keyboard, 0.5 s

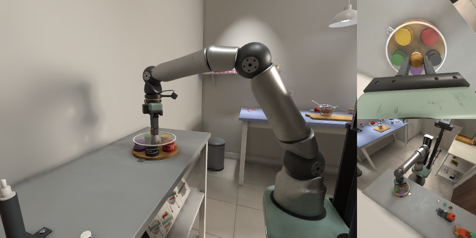R -102 200 699, 0 100 0, 34 0 -94, 35. Base. Camera 288, 0 21 98, 100 1 0

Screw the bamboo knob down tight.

> r1 z15
